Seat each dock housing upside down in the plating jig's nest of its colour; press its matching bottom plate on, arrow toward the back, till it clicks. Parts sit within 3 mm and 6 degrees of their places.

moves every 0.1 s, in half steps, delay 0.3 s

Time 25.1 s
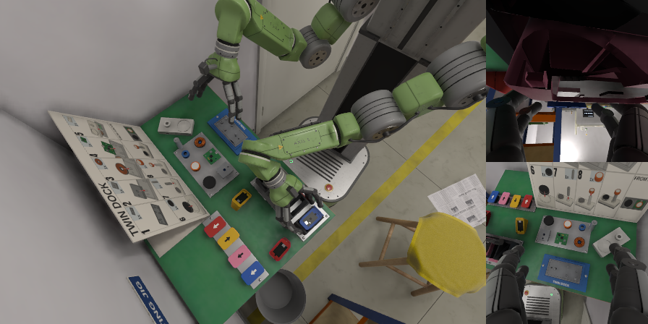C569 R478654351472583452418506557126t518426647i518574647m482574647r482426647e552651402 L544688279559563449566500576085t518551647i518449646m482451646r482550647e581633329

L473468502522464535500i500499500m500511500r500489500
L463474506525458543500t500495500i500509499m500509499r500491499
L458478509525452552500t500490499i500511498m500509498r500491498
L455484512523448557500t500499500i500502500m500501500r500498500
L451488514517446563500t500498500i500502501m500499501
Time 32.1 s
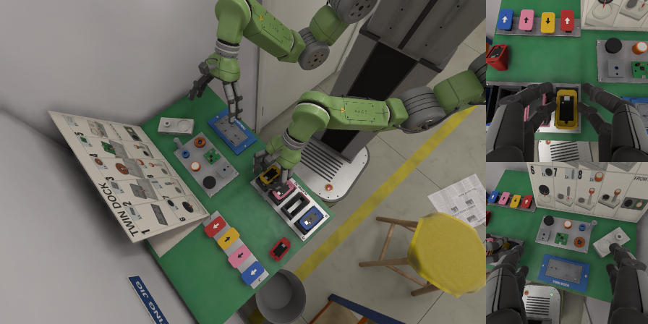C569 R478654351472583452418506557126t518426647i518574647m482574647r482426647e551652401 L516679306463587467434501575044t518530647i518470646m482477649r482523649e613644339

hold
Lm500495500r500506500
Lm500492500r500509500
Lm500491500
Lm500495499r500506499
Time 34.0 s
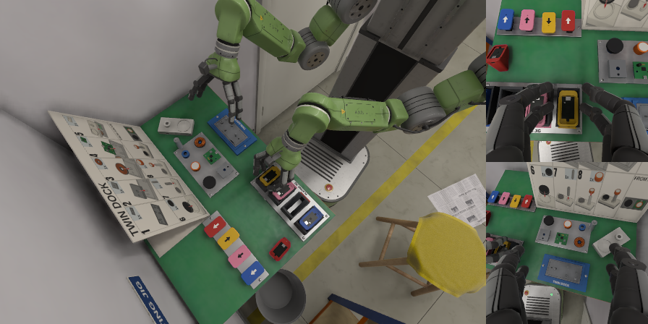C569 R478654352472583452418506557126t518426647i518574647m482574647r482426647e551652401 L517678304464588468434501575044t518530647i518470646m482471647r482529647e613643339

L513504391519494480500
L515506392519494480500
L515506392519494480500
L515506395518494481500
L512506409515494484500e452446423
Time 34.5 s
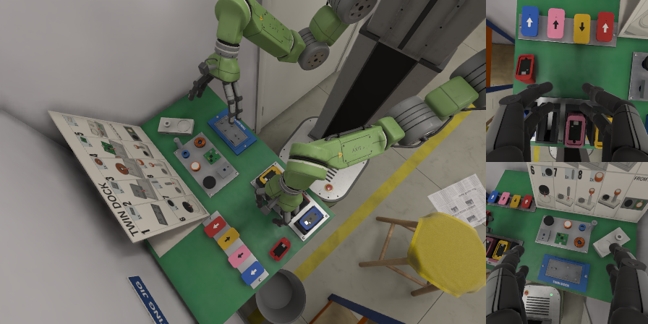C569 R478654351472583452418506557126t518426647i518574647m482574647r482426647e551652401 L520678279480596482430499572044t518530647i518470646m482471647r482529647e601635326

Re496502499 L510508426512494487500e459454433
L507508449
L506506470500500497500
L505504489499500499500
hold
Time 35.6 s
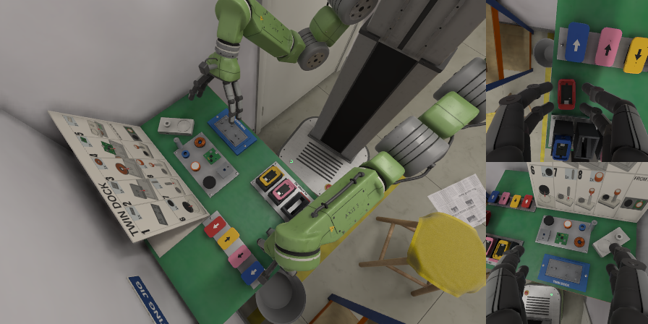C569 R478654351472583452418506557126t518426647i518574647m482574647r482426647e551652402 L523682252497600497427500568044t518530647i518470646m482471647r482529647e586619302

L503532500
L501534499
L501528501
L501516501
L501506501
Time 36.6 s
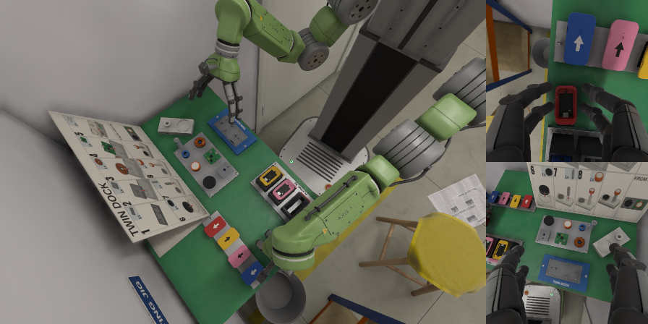C569 R478654351472583452418506557126t518426647i518574647m482574647r482426647e551652402 L523691252497600497427500568044t518530647i518470646m482471647r482529647e585620302

Lm500506501r500494501
hold
Lm500506501r500494501
Lm500508500r500492500
Lm500508500r500492500
Lm500509499r500491499
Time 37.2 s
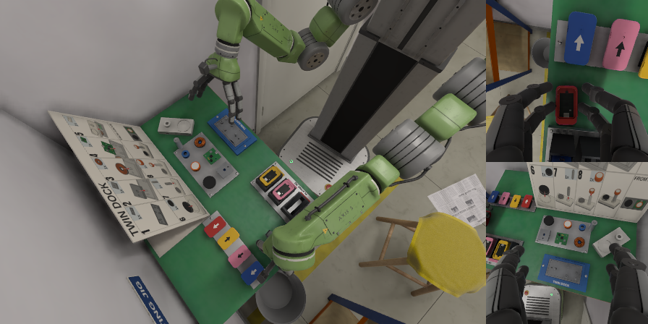C569 R478654351472583452418506557126t518426647i518574647m482574647r482426647e551652401 L523691252497600497427500568044t518530647i518470646m482475648r482525648e585621302

Lm500509499r500491499
hold
Lm500509498r500491498
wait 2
L503478503
L503460503500504500500
L503456503501522499500
L504464504506542494500
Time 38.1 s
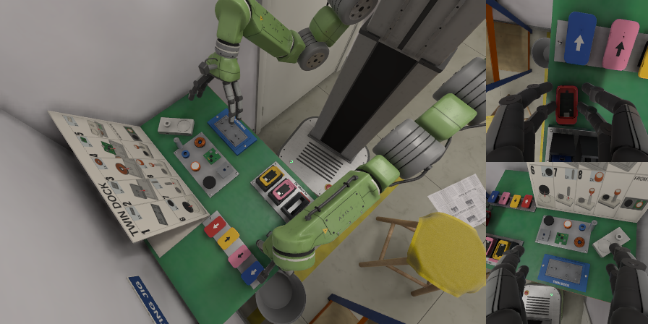C569 R478654351472583452418506557126t518426647i518574647m482574647r482426647e550652402 L523691252497600497427500568044t518530647i518470646m482477649r482523649e585621302

L504462507507560493500
L507464513508574491500
L510464518510582493500
L513466524513586493500
Re499498499 L516472529514588494500e492494500
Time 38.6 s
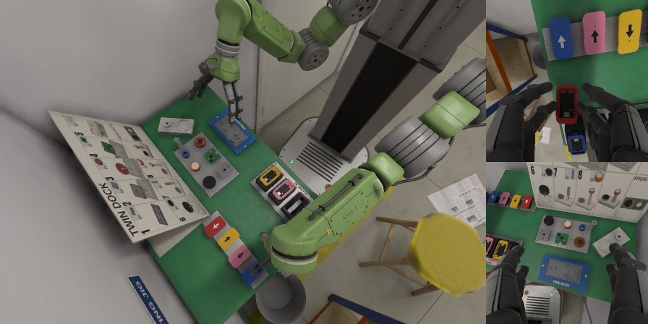C569 R478654351472583452418506557126t518426647i518574647m482574647r482426647e551652401 L523680253501600500454500589044t518530647i518470646m482477649r482523649e584617301

L516476532515588495500e494496506
L519482535517588497500e496498507
L519484535520586497500e497498509
L521492539521586498500e497502509
L519494538524586501500e496498507
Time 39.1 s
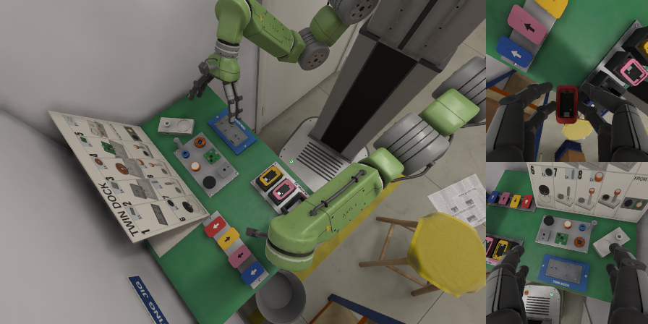C569 R478654351472583452418506557126t518426647i518574647m482574647r482426647e551652402 L527673260510599508532489594044t518530647i518470646m482477649r482523649e583614302

Re500500500 L519496538526586502500e499484507
Re499504499 L521500539527586504500e499474510
L521500539528584505500
L521500539530584506500
L519500538530584509500
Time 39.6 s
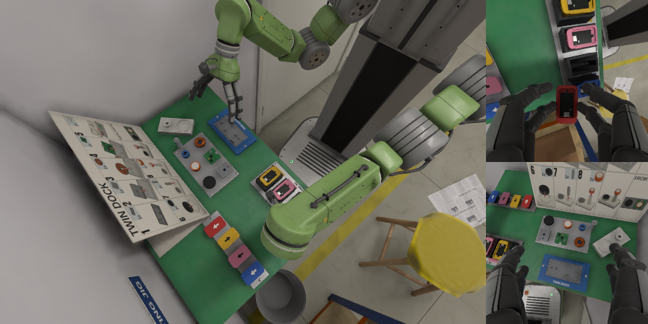C569 R478654351472583452418506557126t518426647i518574647m482574647r482426647e551652402 L532671270520597516589475539044t518530647i518470646m482477649r482523649e583614305

L519500538531582511500
L521500536533576509500
L519502532530570509500
L515500528526558508500
L512502522521544507500
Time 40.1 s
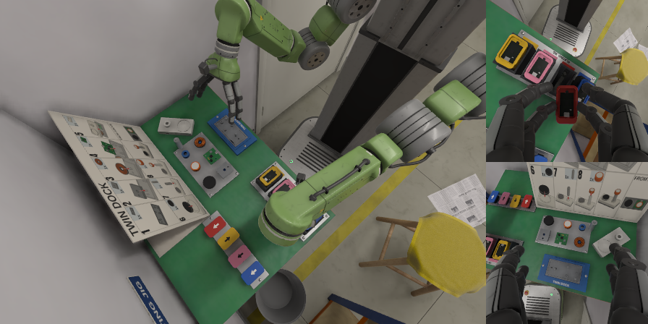C569 R478654351472583452418506557126t518426647i518574647m482574647r482426647e551652402 L537672281528593524590483459044t518530647i518470646m482477649r482523649e584612308

L512504520513526504500
L512504517506514503500
L509502511
hold
hold
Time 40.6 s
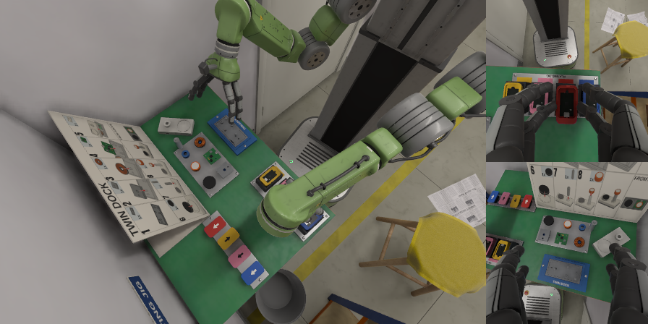C569 R478654351472583452418506557126t518426647i518574647m482574647r482426647e551652402 L540673287534590528566499425044t518530647i518470646m482477649r482523649e584610310

hold
L503514500
L503528503e497516497
L504534501e497516497
L503530500e497514497
L503522500
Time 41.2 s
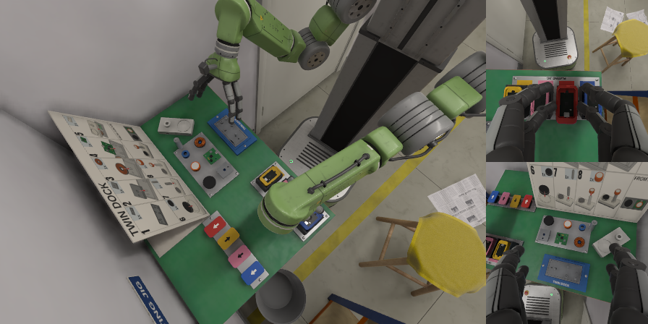C569 R478654351472583452418506557126t518426647i518574647m482574647r482426647e551652402 L540674288534590528565499424044t518530647i518470646m482477649r482523649e585612311

L501514501
L501506501
hold
hold
Lm500493500r500505500
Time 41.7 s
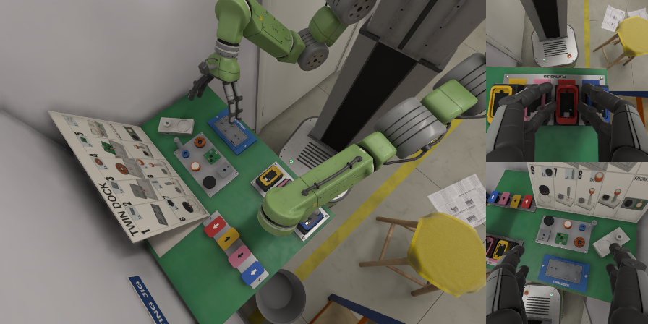C569 R478654351472583452418506557126t518426647i518574647m482574647r482426647e550652401 L540681288534590528565499424044t518530647i518470646m482477649r482523649e584615311

Lm500491500r500508500
Lr500509500
Lm500495499r500505499
Lm500500499r500500499
Lm500502498r500497499
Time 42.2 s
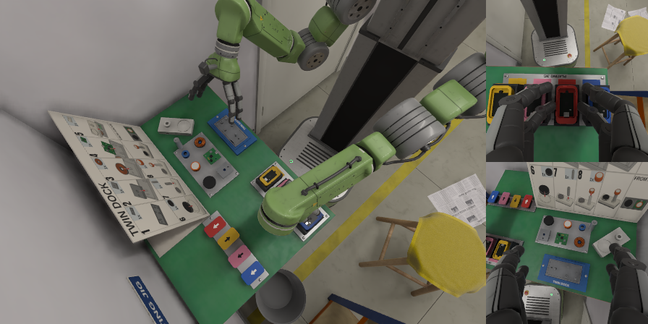C569 R478654351472583452418506557126t518426647i518574647m482574647r482426647e550652401 L540682288534590528565499424044t518530647i518470646m482473649r482526649e584616311

hold
Lr500499499
hold
Lm500499500r500501499
hold
Lm500499499
R503498503 L504496501t500502500i500498500m500497499r500503499
R500496514500506500500 L504480501501498501500t500507500i500492500m500492499r500508499
R499490530500512500500 L503460500500494503500t500513500i500487500m500486500r500513499
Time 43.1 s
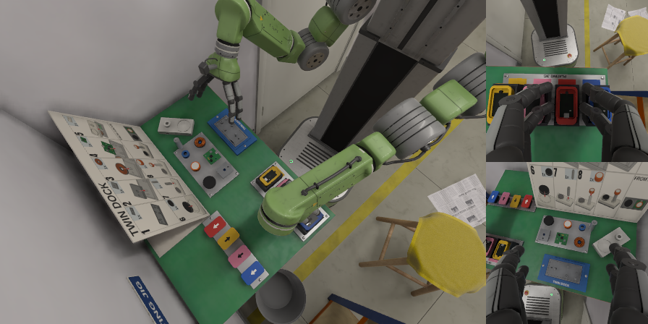C569 R478654351472583452418506557126t518426647i518574647m482574647r482426647e550652401 L540682288534590528565499424044t518530647i518470646m482471647r482529647e584616311

R500484550500522500500 L503442500497480506500t500514500i500486500m500486500r500514500
R499478568500532500500 L503428500497466509500t500509500
R499472585501540501500e509498505 L500408500499450510500e534450496
R502468593503542500500e503504503 L497392500500440511500e537450496
R505470585501540499500e497502503 L487384502506434511500e534454496
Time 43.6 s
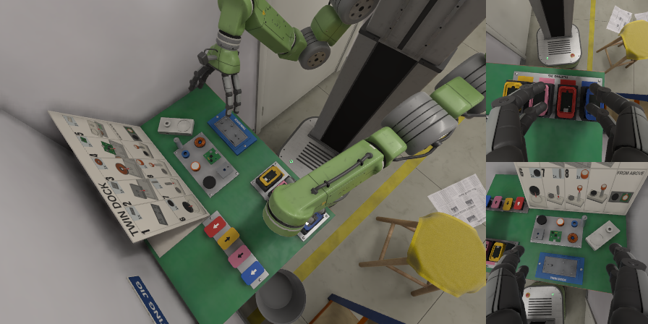C569 R477652359467583456426506567126t518426647i518574647m482574647r482426647e552652403 L540673288528591530572501431071t518544647i518457646m482457647r482542647e587611311

R507474568500534500500 L475384503509430511500e525460494
R505482547501522501500 L453392505513430510500e510472490
R505488527503514500500e504496501 L435406510519432509500e495484487
R502494513 L414440515523432508500
R502498504500502500500 L397472518526434508500
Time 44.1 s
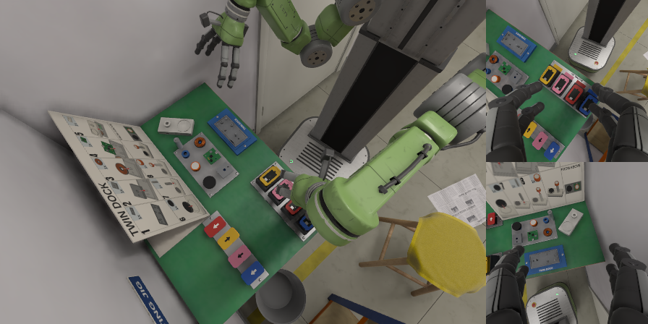C569 R478645381454583469452506588126t518426647i518574647m482574647r482426647e555652404 L535644289497591540598511482075t518546647i518454646m482455646r482546647e596599311

L387492520528436508500
L386498518530436509500
Re535464503 L391502518531442508500
Re535464503 L401504516531448508500
Re535464501 L418504513528456508500
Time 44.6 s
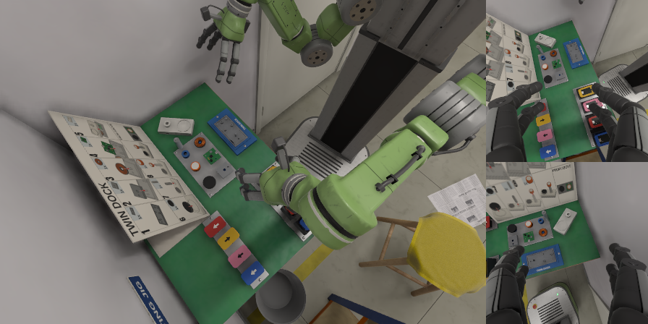C569 R478644383453583472456505590126t518426647i518574647m482574647r482426647e555652405 L508633293465580548589513544075t518546647i518454646m482454646r482546647e591600308

L437506511524466507500
L455508510514478505500
L469508506506488503500
L486506503
hold
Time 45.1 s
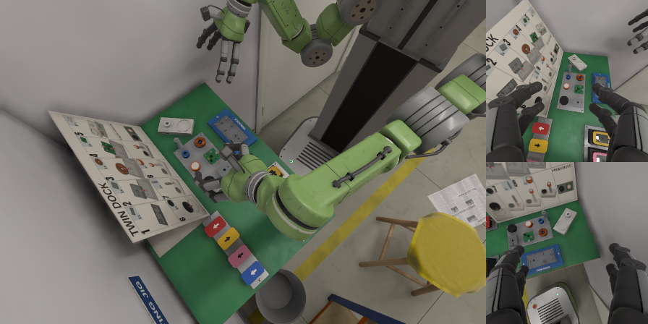C569 R478644383453583472456505590126t518426647i518574647m482574647r482426647e555652405 L485633297442565549565500576075t518546647i518454646m482454646r482546647e585604309

hold
hold
hold
hold
B502503498
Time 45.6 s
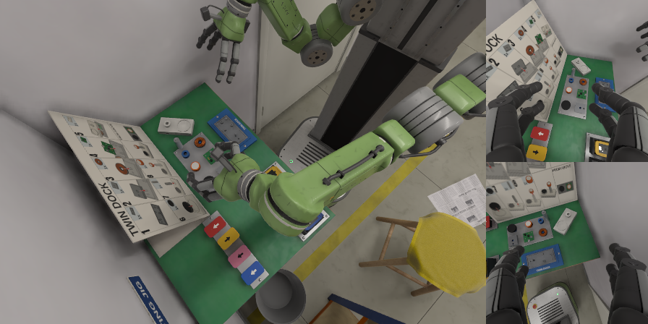C569 R478644383453584472456505590126t518426647i518574647m482574647r482426647e555652405 L481634297440564547562500579075t518546647i518454646m482454646r482546647e584605309

B507511494
B515522487
L505500491501500501500 B523533481
B529542476
L505502488 B533548472
B535551470
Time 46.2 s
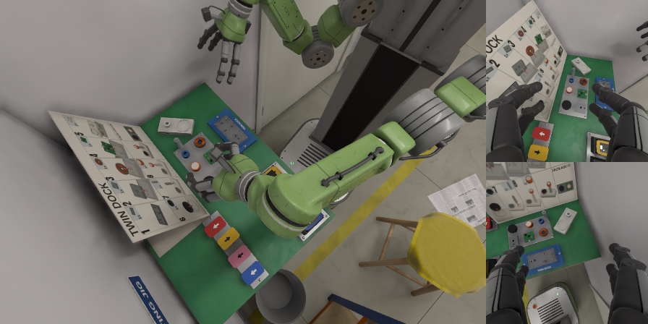C569 R479644382452583472458506590126t518426647i518574647m482574647r482426647e557652400 L481634296441565548563500577075t518546647i518454646m482454646r482546647e584605304

B536551469
B534548471
B529542474
B523534480
B517525485
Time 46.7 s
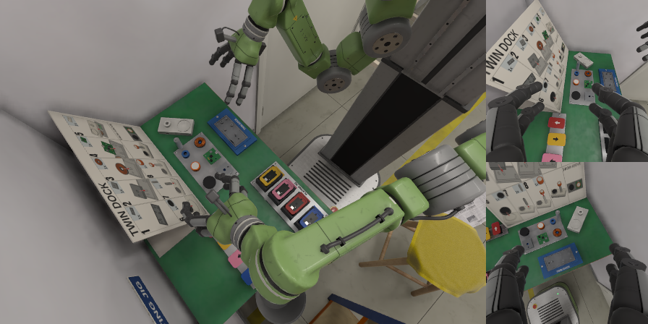C569 R487644364450584478467505594126t518426647i518574647m482574647r482426647e566652376 L481635278446564555571500570075t518546647i518454646m482454646r482546647e583605278

B510514492
hold
hold
hold
hold
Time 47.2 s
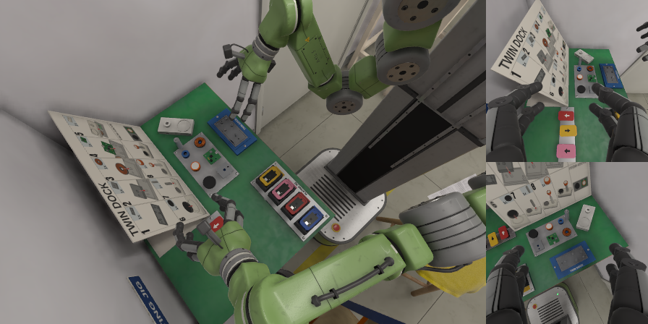C569 R492644353448583482474505596126t518426647i518574647m482574647r482426647e572652360 L479634268450564558576500565075t518546647i518454646m482454646r482546647e581605261

hold
hold
hold
hold
hold
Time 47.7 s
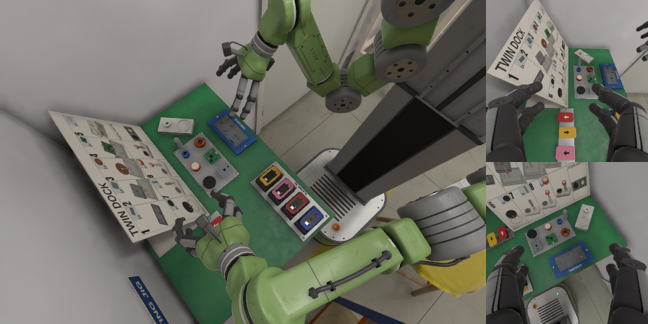C569 R491644355448583481474506596126t518426647i518574647m482574647r482426647e571652361 L478634270450564558576500565075t518546647i518454646m482454646r482546647e581605261

L503498502
R502510501e498510499 L503510499e498510499
R503526499e498528499 L504526498e498526499
R502540497e498542499 L503540499e498540499
R502542497e498546499 L503542499e498544499
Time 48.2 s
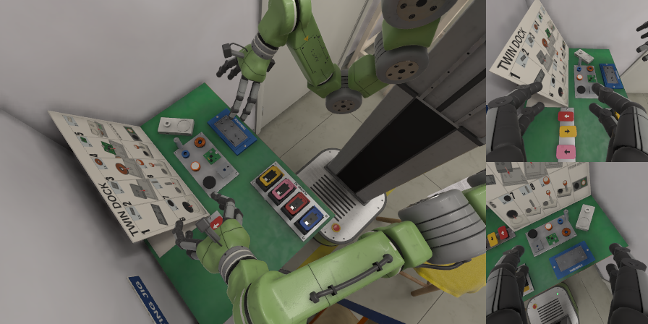C569 R491644354448583481474506596126t518426647i518574647m482574647r482426647e571652360 L478634269450564558576500565075t518546647i518454646m482454646r482546647e581605261

R503538499e497540501 L503536499e498540499
R503524502e497526501 L503522499e498526499
hold
hold
hold
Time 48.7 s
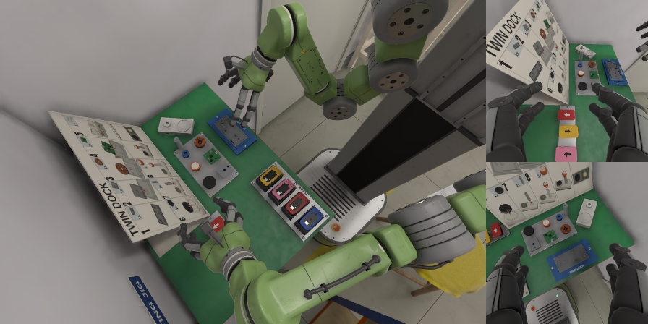C569 R491654354448584481474505596126t518426647i518574647m482574647r482426647e571662360 L478644269450564558576500565075t518546647i518454646m482454646r482546647e581614261

R503498499
hold
L502506501
L503520502
L504542500
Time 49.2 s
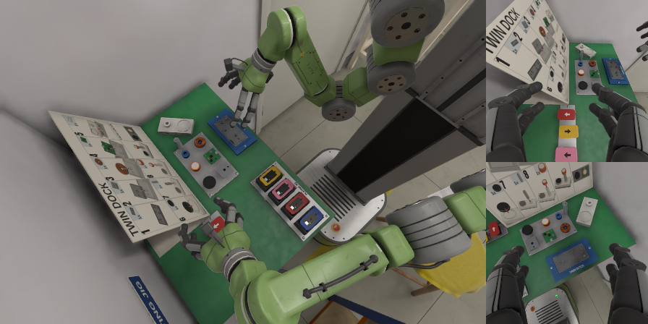C569 R491655354448583481474505596126t518426647i518574647m482574647r482426647e571663360 L478645269450564558576500565075t518546647i518454646m482454646r482546647e581616261

L504566500
L504586500
L504600500
L504598500
L504588500
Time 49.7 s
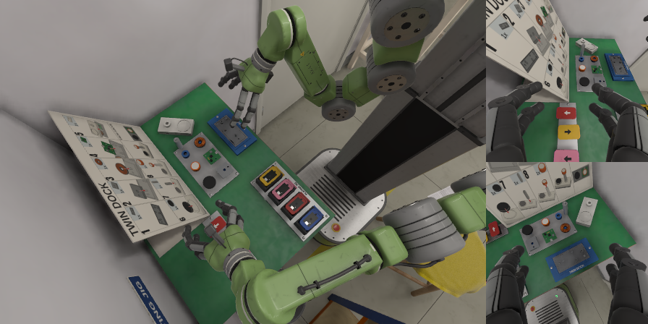C569 R491655354448583481474505596126t518426647i518574647m482574647r482426647e571663360 L478656269450564558576500565075t518546647i518454646m482454646r482546647e582619261

L503568502
L503546502
L503524499
hold
L503500499
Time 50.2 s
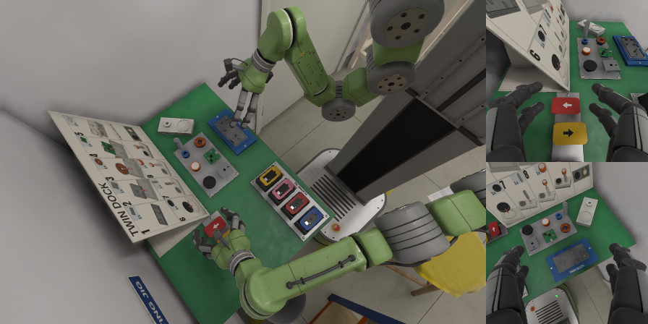C569 R491655354448584481474505596126t518426647i518574647m482574647r482426647e571663360 L479679269450564558576500565075t518546647i518454646m482454646r482546647e581627261

hold
hold
L500510504
L496520507
L493528510
L492528512
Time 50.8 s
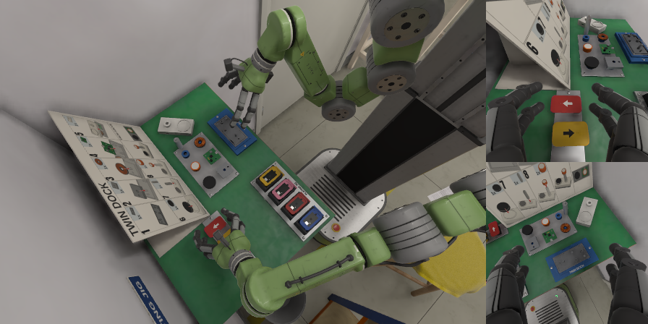C569 R491655354448584481474505596126t518426647i518574647m482574647r482426647e571663360 L479682269450564558576500565075t518546647i518454646m482454646r482546647e581628261

L496524509
L498514506
hold
L502500501
hold
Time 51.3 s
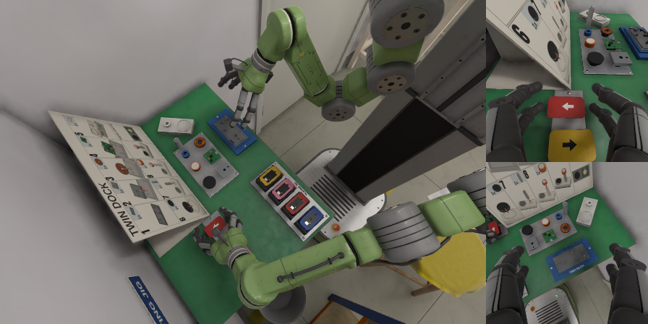C569 R491655354448584481474505596126t518426647i518574647m482574647r482426647e571663360 L476689272450564558576500565075t518546647i518454646m482454646r482546647e578629262

hold
Lm500509500r500490500
Lm500511500r500489500
Lm500511500r500489500
Lm500510500r500490500
Lm500510500r500489499
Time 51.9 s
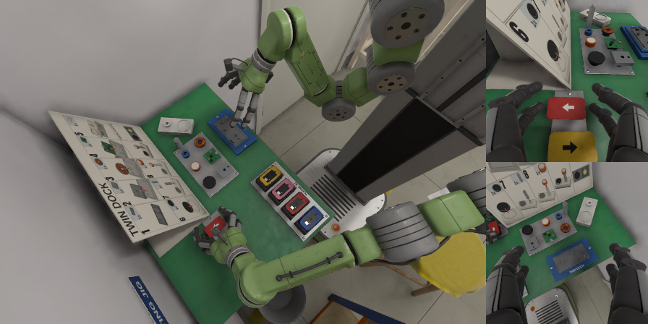C569 R491655354448584481474505596126t518426647i518574647m482574647r482426647e571663360 L476689272450564558576500565075t518546647i518454646m482456646r482544647e578629262

hold
hold
Lr500490499
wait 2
L504482500
L507462500
L519436503
L537422509
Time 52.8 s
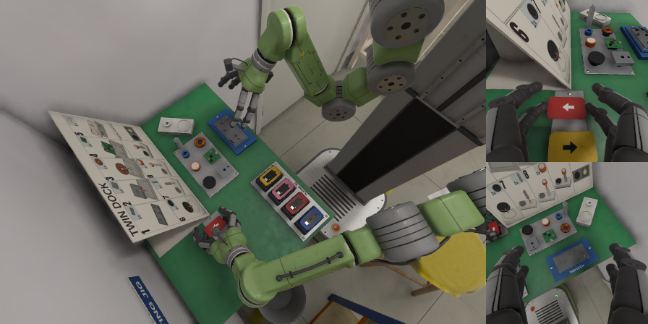C569 R491655354448584481474505596126t518426647i518574647m482574647r482426647e571663360 L476689272450564558576500565076t518546647i518454646m482462647r482538647e578629262

L566432519
L591452525
L606474528
L610488528
L612498529501502498500
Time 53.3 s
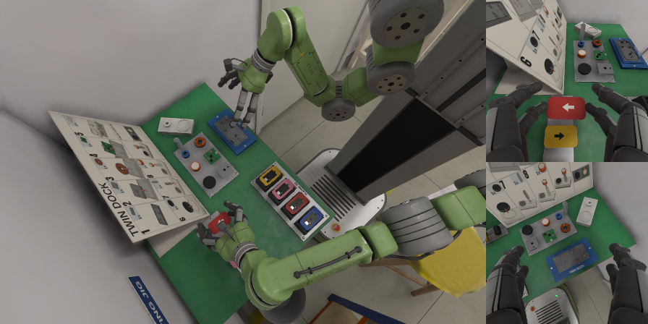C569 R491655354448584481474506596126t518426647i518574647m482574647r482426647e571663360 L483675274449564557575501566076t518546647i518454646m482461647r482538647e588631265

L610502528
L609504530e596524536
L609504530
L601506527
L589510524
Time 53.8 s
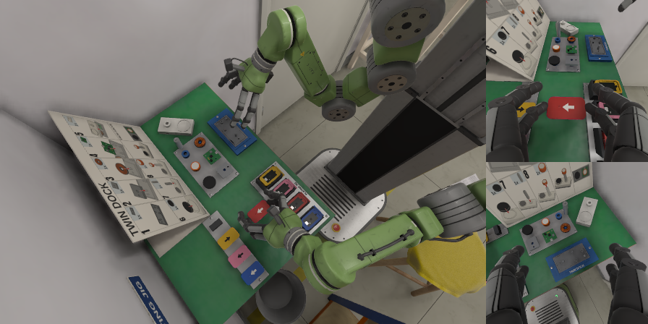C569 R491655354448584481474505596126t518426647i518574647m482574647r482426647e571663360 L512671281449565557575501566076t518546647i518454646m482461647r482538647e615638275

L562514519
L536514511
L516510505
hold
hold
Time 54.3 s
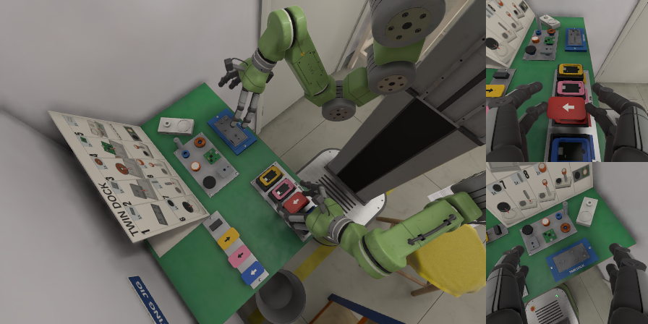C569 R491655354448583481474505596126t518426647i518574647m482574647r482426647e571663360 L535673288449565557575501566076t518546647i518454646m482461647r482538647e637641283

L503500499
hold
hold
L502510501
L500520500
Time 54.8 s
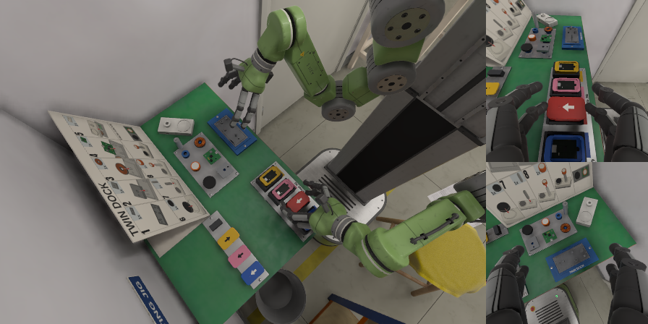C569 R491655354448584481474505596126t518426647i518574647m482574647r482426647e571663360 L537674288450564558576500566076t518546647i518454646m482461647r482538647e638641284

L500522500500498500500
L502520501
L502514501
L503510499
hold
